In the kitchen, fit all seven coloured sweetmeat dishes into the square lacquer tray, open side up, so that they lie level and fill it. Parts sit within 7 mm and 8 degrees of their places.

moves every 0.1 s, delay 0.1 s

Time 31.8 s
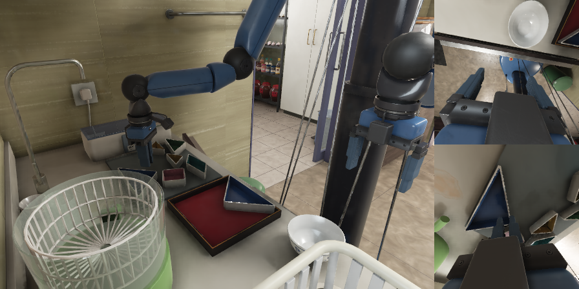C525 R445600433500600500517500599014e517532467 L579573367500600500443500582094e639538415

R493502504
R498500501500501500500
hold
hold
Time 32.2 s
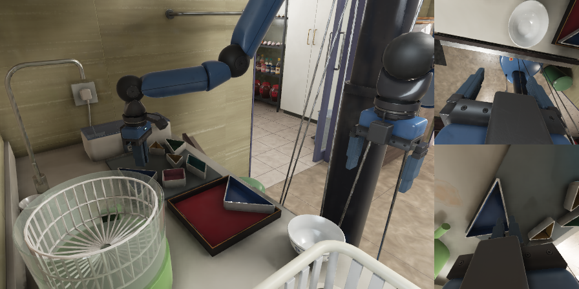C525 R442601435500600500518500598014e514530467 L579573367500600500443500582094e639538415

R501506499
R500513499
R500515499
R500514500
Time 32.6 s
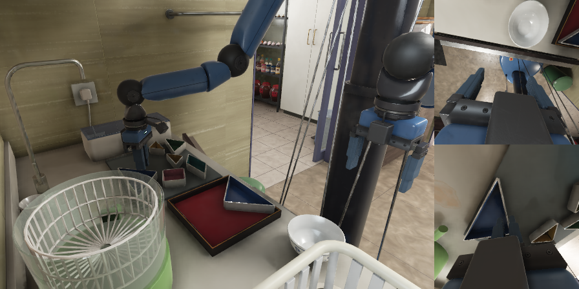C525 R442605435500600500518500598014e513529467 L579573367500600500443500582094e639538415

R500512500
R500507500
R500503500
hold
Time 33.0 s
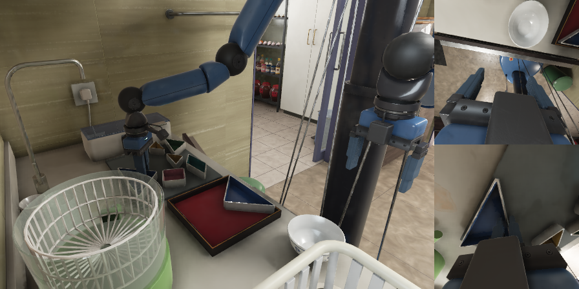C525 R442609435500600500518500598014e512529466 L579573367500600500443500582094e639538415

hold
R500499500500500500486
hold
hold
hold
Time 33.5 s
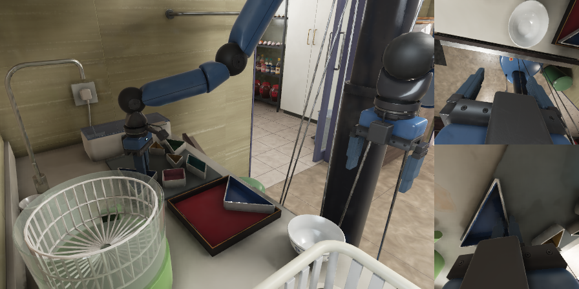C525 R442609435500600500518500598010e512528466 L579573367500600500443500582094e639538415

hold
hold
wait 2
R501495500
R501488500
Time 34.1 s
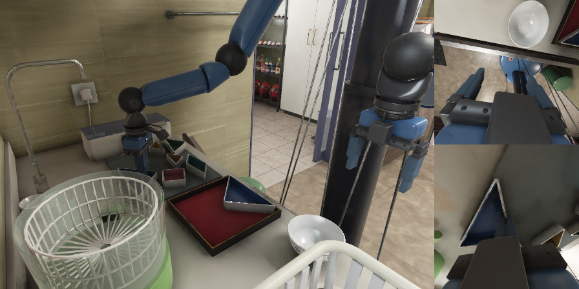C525 R442609435500600500518500598003e512528466 L579573367500600500443500582094e639538415

R500477500
R501470500500499500500
R504476497500494500500
R508487493500488500500
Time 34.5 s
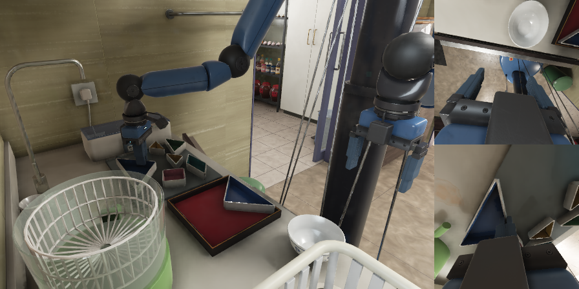C525 R442599435500600500516500599003e514530467 L579573367500600500443500582094e639538415

R514494488500484500500
R519497483500482500500
R523498479500482500500
R525498478499482500500
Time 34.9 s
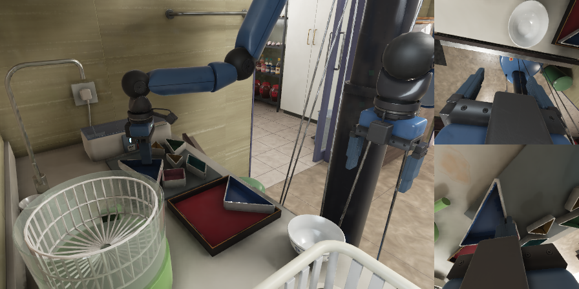C525 R449597428500600501491499600003e518532466 L579573367500600500443500582094e639538415

R526499478499482500500
R527499478500482500500
R526499478500482500500
R526500477500482499500
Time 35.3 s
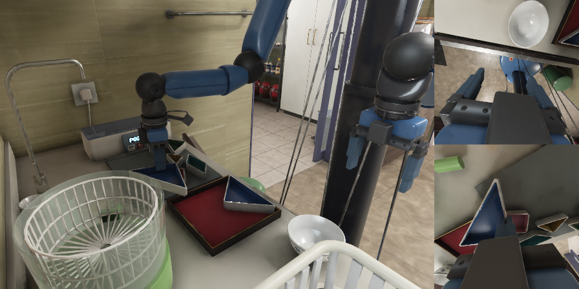C525 R460596418499600501464499593003e525534465 L579573367500600500443500582094e639538415

R526500477500482499500
R526499478499482500500
R526499478499482500500
R526499478500482500500
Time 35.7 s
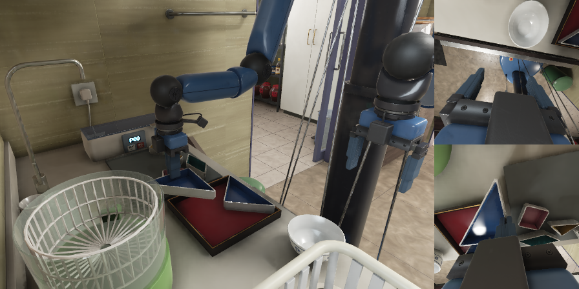C525 R472597408500600500439500579003e530535463 L579573367500600500443500582094e639538415

R526499478500483500500
R526500477500483499500
R526500477499482499500
R526500478499482499500
